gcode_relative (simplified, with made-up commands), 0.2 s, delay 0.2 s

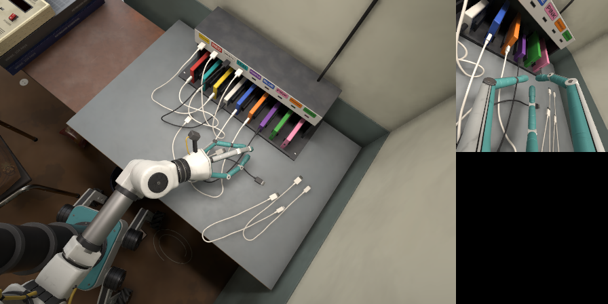R 457 -489 73, 64 -65 -41, -57 -76 30, 20, tips 0 -16 199, 14 8 199, -14 9 200. Base. Camera 180 -464 841, 32 3 -95, 33 -94 8

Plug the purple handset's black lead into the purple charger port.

G91 G1 X-7.0 Y-1.2 Z-1.5 A3.0 B0.9 C-7.1 S20.0
